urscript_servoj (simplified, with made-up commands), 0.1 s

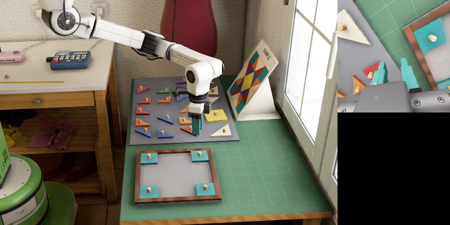R joints -29 63 86 86 -64 -92 -36, 799 -162 808, -1 0 -100, -34 -94 0, 29. Torso joints 401. Base. Camera 653 -1467 1652, 3 86 -51, 100 -5 -3
servoj([-0.4999, 1.1075, 1.4976, 1.4936, -1.1109, -1.6064, -0.6217])
rq_move(175)
set_torso([0.401])
set_base([0.000, 0.000, 0.0000])

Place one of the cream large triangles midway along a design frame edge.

servoj([-0.4889, 1.1293, 1.4615, 1.3466, -1.1161, -1.5685, -0.4678])
set_base([0.000, 0.000, 0.0001])
